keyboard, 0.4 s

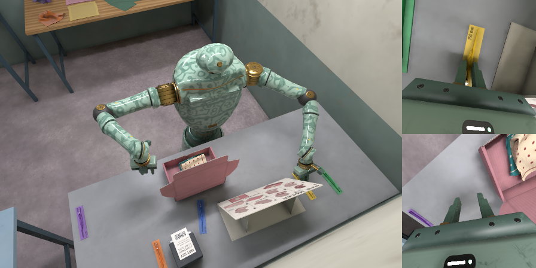R -248 1056 472, -1 100 -1, 100 1 7, 39. L 575 1221 487, 18 89 -41, -91 -1 -41, 13. Base. Camera 2039, 1 84 55, 100 -1 0

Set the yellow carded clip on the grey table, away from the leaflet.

L> a3 r26 w7 x3
